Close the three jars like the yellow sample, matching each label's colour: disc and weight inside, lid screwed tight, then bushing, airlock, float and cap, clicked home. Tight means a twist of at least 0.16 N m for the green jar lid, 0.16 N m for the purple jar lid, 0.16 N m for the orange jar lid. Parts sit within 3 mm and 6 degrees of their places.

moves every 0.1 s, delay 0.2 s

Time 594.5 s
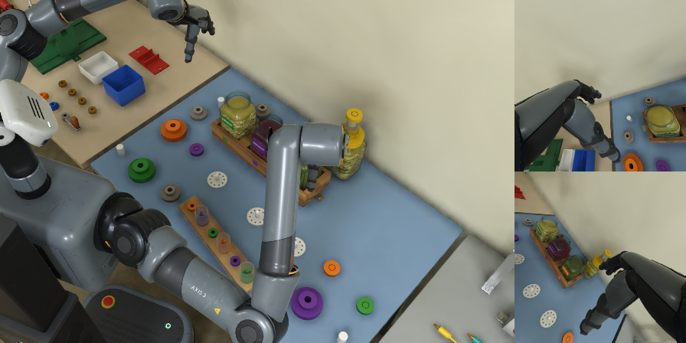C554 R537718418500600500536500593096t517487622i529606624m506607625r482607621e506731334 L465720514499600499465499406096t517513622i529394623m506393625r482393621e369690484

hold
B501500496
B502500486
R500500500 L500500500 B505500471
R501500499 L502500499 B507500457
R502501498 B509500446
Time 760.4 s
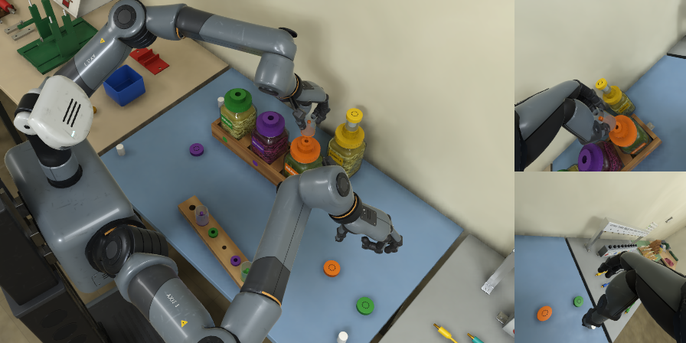C554 R560738383500600500599500485085t517496624i528597625m506598624r487540566e490701308 L535734461500600500420500440026t517472623i526431624m506429624r486457556e434683486

L499508499
L499509500
L500509500
L500507500
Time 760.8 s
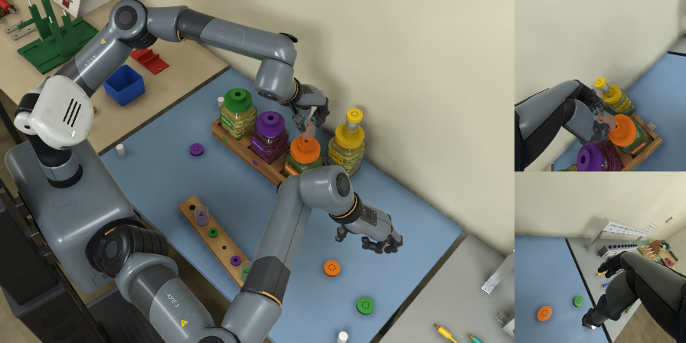C554 R560738383500600500599500485085t517496624i528597625m506598624r487540566e490701308 L535737461500600502420501440026t517472623i526431624m506429624r486457556e435683486

L500505500
hold
hold
hold
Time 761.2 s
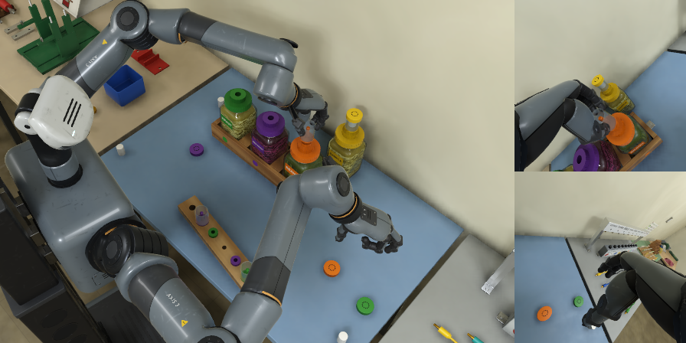C554 R561738383500600500599500485085t517496624i528597625m506598624r487540566e490701308 L535740461500600502420501440026t517472623i526431624m506429624r486457556e435684486

hold
L500505500
L500511500
L500516500
L500518500e502502499
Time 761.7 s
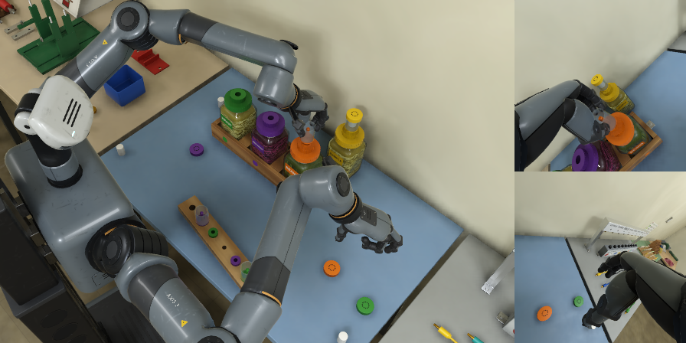C554 R560738383500600500599500485085t517496624i528597625m506598624r487540566e490701308 L535741461500600502420501440026t517472623i526431624m506429624r486457556e435684486

L499520500
L499524500t505460481m500521492
L500524500
L500522501
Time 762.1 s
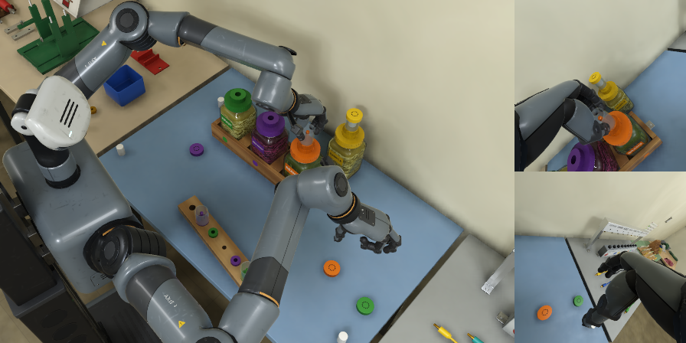C554 R560737383500600500599500485085t517496624i528597625m506598624r487540566e490701308 L535744461502600503420503440026t517472622i526431624m506428624r486457556e435684486

L500515501
L500508501
L500504501
L499502500
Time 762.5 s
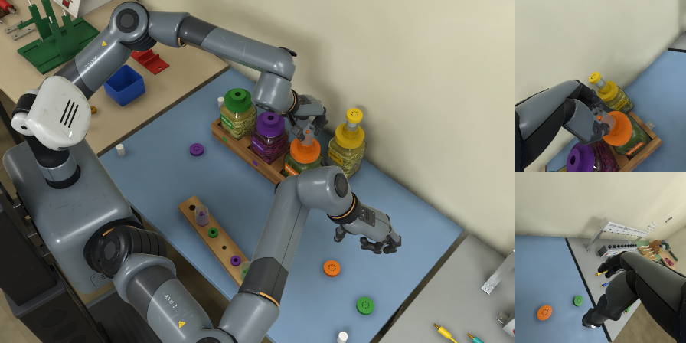C554 R560738383500600500599500485085t517496624i528597625m506598624r487540566e490701308 L535744461502600503420503440025t516472622i526431624m506428623r486457556e435684486

L499501500
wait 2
L499498500
L499494500t504469488i499516496m500517495
L499494500t501489497i500505499m500506499
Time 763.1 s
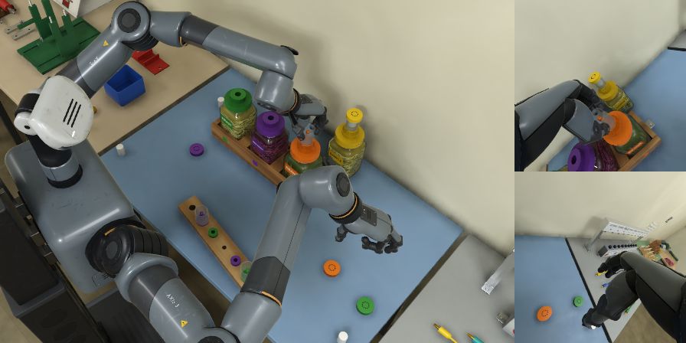C554 R560738383500600500599500485085t517496624i528597625m506598624r487540566e490701308 L535744461500600502420502440026t516472623i526431624m506428623r486457556e435684486

L499494500500500500500t500501500i500499500m500500499
Lm500499500
Lt500501500i500499500m500498500
Lt500501500i500498500m500498500
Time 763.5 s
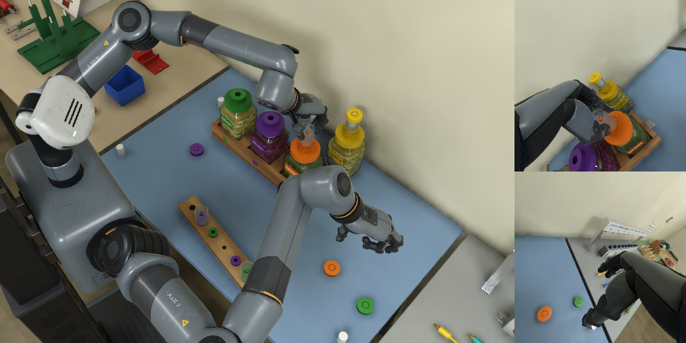C554 R561738383499600500599501485085t517496624i528597625m506598624r487540566e490701308 L535743461499600502420501440029t517474623i526430624m506427624r486457556e435684486

Lt500506500i501495500m500495500r500501502
Lt500508500i501493500m500494500r500501505
Li500495500m500497500r500502507
L500496500i500499500m500501500r500502506
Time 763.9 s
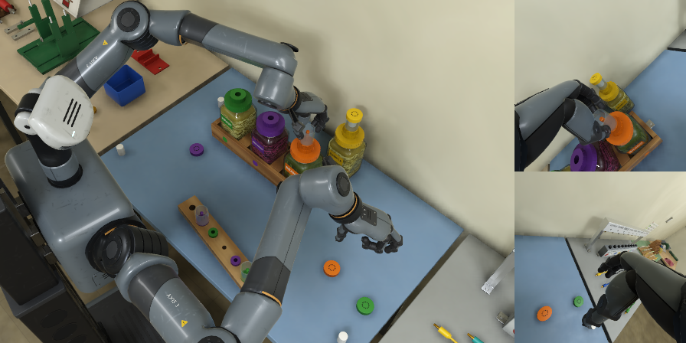C554 R561738383500600500599500485085t517496624i528597625m506598624r487540566e490701308 L535742461500600502420501440034t517476623i526427624m506424624r486458556e435684485

L500488500i500502500m500503500r500501505
L497481498500501500500t500497500i500504500m500504500r500500504
L492478495500505500500i500504500m500504500
L483482488500508500500t500500501i500499500m500500501
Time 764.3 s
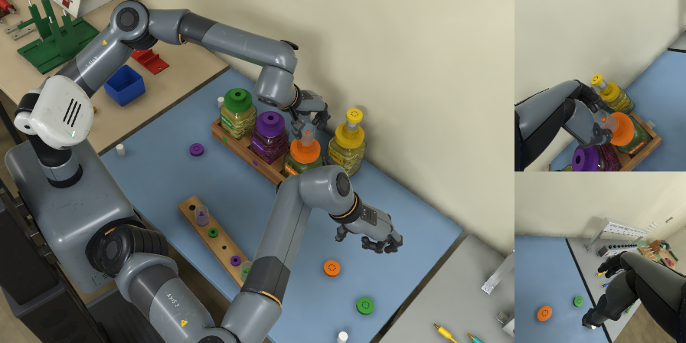C554 R561738383500600500599500485085t517496624i528597625m506598624r487540566e490701308 L535740461500600502420501440044t517483623i526423624m506422624r487460564e435683485

L472491480500509500500t501490498i500505499m500505499r500500499
L464500474500509500500t500499500i500502500m500502500r500501500
L460508472499509501500t501492499i500504500m500505499r500500499
L459515471499509501500t500504501i500499501m500500501r500500501
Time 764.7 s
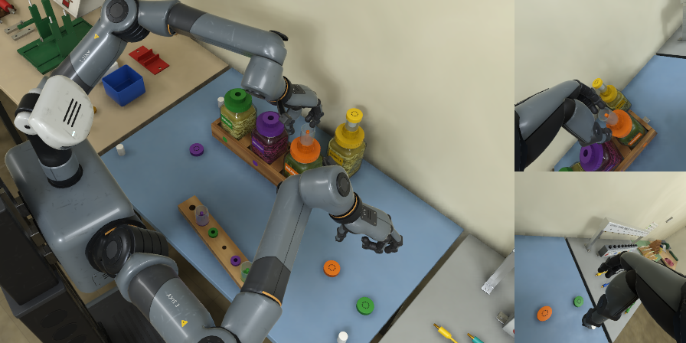C554 R561738383500600500599500485085t517496624i528597625m506598624r487540566e490701308 L528733455500600502414501449037t517479623i526426624m506425624r487460567e429679488

L461520471500510501500e486494507
L462523473500510501500e489495505
L463526474499509501500e492498505
L465529474499509501500
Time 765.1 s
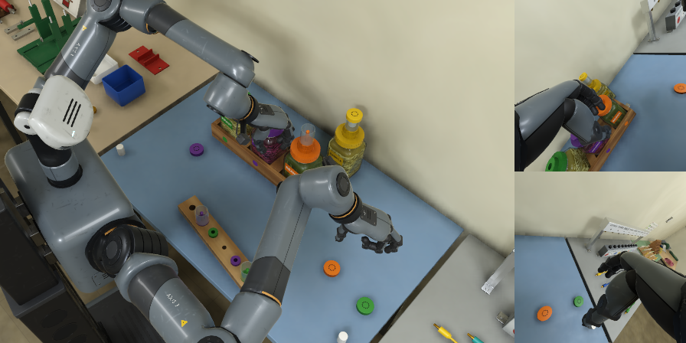C554 R560738383500600500599500485085t517496624i528597625m506598624r487540566e490701308 L511738443500600502408501462033t517478623i526428625m506428625r487460567e422676492

L467531476500509501500
L468533477500509500500
L469535477499509500500
L471537479499510501500
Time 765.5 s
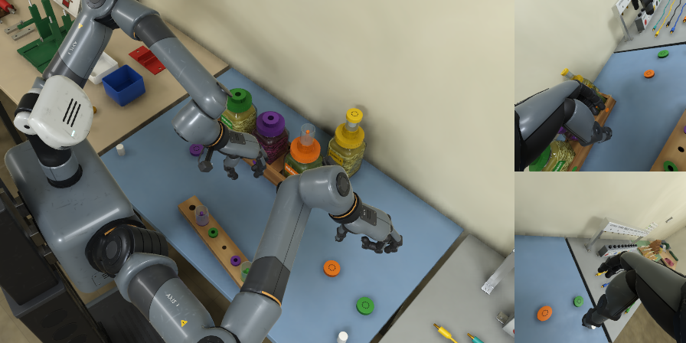C554 R560738383500600500599500485085t517496624i528597625m506598624r487540566e490701308 L495751432500600502403500475035t517479623i526427625m506428625r487460567e420675494

L473539480499510501500
L475540482499509500500e517507490
L477540484500509500500
L482534487500509500500
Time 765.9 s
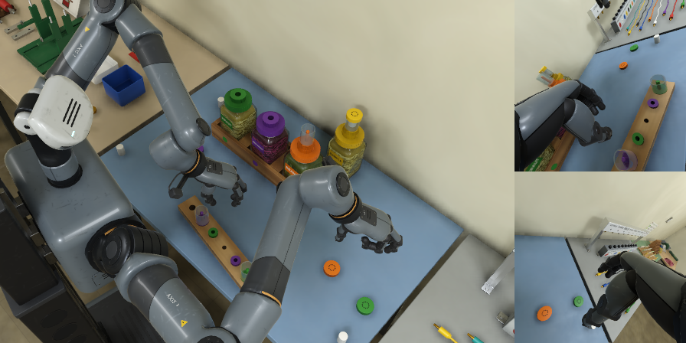C554 R560738383500600500599500485085t517496624i528597625m506598624r487540566e490701308 L482767422500600500401500489035t517479623i526427625m506428625r487460567e425678492

L487525490499509500500
L492515495499507500500
L497506499500504500500
hold
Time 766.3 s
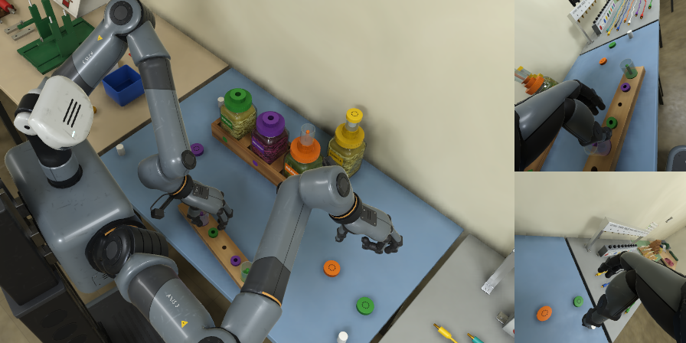C554 R561738383500600500599500485085t517496624i528597625m506598624r487540566e490701308 L474782416500600500400500503035t517479623i526427625m506428625r487460567e432683489

L500500500
hold
L502504500
L505511501
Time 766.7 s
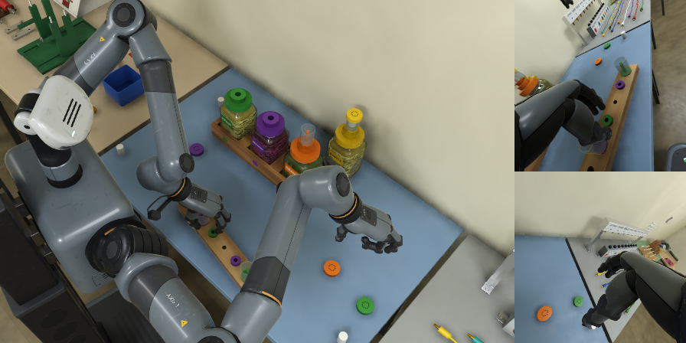C554 R560738383500600500599500485085t517496624i528597625m506598624r487540566e490701308 L473783415500600500400500507035t517479623i526427625m506428625r487460567e432683489

L506515501t500498500i500502500m500501500
L505515500t500494499i500504499m500503499r500500498
L502511500t500495500i499505500m500506500r500500499
L500506500t500496500i500505500
